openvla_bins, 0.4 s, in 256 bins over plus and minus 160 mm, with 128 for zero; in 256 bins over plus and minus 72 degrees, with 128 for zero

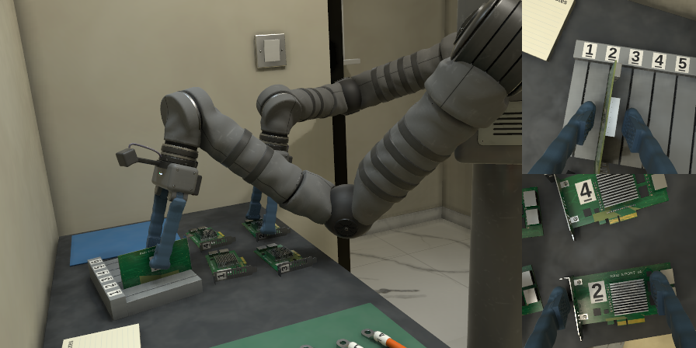R -1 102 1040, -16 98 15, -31 -19 93, 93. L -179 141 805, -22 98 -1, -49 -10 87, 32. Camera 376, -8 -97 -24

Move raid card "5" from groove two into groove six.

128 129 128 128 128 128 144 128 128 128 128 128 128 0
